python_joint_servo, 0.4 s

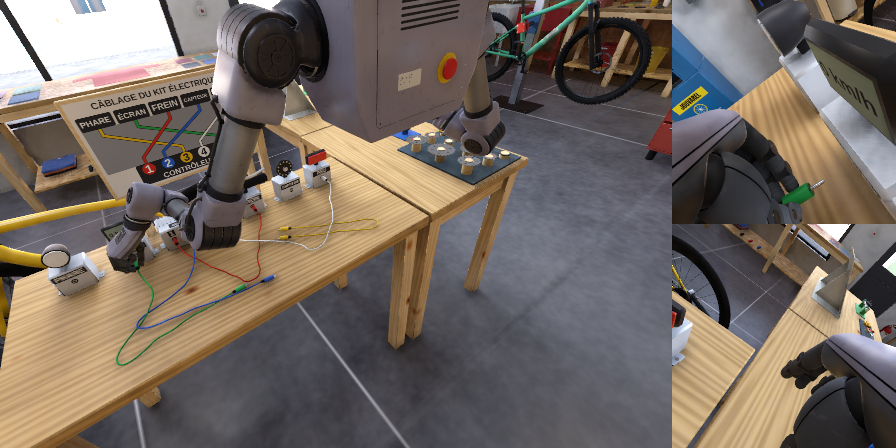R joints -12 26 133 18 -82 18, 400 -330 214, 0 2 -100, 100 0 0, 96, tips 15 -12 123, 26 106 124, 5 106 125, -16 106 122, -40 102 103. L joints 6 26 73 -11 -79 92, 414 579 55, 2 0 -100, 4 -100 0, 7, tips 15 -37 123, 22 -59 125, 5 -58 124, -12 -43 56, -28 -40 51. Torso joints 619. Base. Camera -454 427 672, 66 -41 -63, -58 -81 -7
right.servo_j([-0.209, 0.451, 2.330, 0.311, -1.427, 0.322])
right.gripper.move(0.096)
right.move_thumb(0.015, -0.012, 0.123)
right.move_index(0.026, 0.106, 0.124)
right.move_middle(0.005, 0.106, 0.125)
right.move_ring(-0.016, 0.106, 0.122)
right.move_little(-0.040, 0.102, 0.103)
left.servo_j([0.111, 0.451, 1.276, -0.198, -1.381, 1.603])
left.gripper.move(0.007)
left.move_thumb(0.015, -0.037, 0.123)
left.move_index(0.022, -0.059, 0.125)
left.move_middle(0.005, -0.058, 0.124)
left.move_ring(-0.012, -0.043, 0.056)
left.move_little(-0.028, -0.040, 0.051)
torso.move(0.619)
base.move(0.000, 0.000, 0.000)

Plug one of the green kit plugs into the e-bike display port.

right.servo_j([-0.211, 0.451, 2.331, 0.310, -1.427, 0.322])
right.move_index(0.026, 0.105, 0.124)
left.servo_j([0.190, 0.424, 1.170, -0.226, -1.363, 1.600])
left.gripper.move(0.000)
left.move_thumb(0.016, -0.046, 0.120)
left.move_index(0.022, -0.054, 0.124)
left.move_middle(0.005, -0.053, 0.122)
left.move_little(-0.027, -0.040, 0.052)
